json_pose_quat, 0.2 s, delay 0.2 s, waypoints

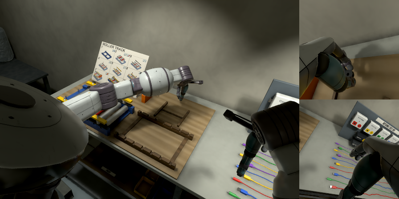R 636 -257 319, 0 0 -100, 100 0 0, 119, tips 21 -14 152, 30 130 154, 6 130 155. L 1032 285 73, 1 0 -100, -74 -67 -1, 19, tips 22 -37 153, 30 -75 154, 6 -77 155. Base. Camera 128 -288 795, 59 56 -59, 72 -70 6
{"right": {"position": [0.636, -0.257, 0.319], "rotation": [0.001, -0.707, -0.707, 0.000], "gripper": 0.119, "thumb": [0.021, -0.014, 0.152], "index": [0.030, 0.130, 0.154], "middle": [0.006, 0.130, 0.155]}, "left": {"position": [1.032, 0.285, 0.073], "rotation": [0.003, -0.914, 0.405, -0.005], "gripper": 0.019, "thumb": [0.022, -0.037, 0.153], "index": [0.030, -0.075, 0.154], "middle": [0.006, -0.077, 0.155]}, "base": [0.000, 0.000, 0.000]}

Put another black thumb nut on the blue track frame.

{"right": {"position": [0.635, -0.256, 0.320], "rotation": [0.000, -0.707, -0.707, 0.000]}, "left": {"position": [0.933, 0.298, 0.095], "rotation": [-0.001, -0.874, 0.486, -0.004], "gripper": 0.004, "thumb": [0.024, -0.061, 0.145], "index": [0.029, -0.061, 0.149], "middle": [0.007, -0.067, 0.151]}, "base": [0.000, 0.000, 0.001]}
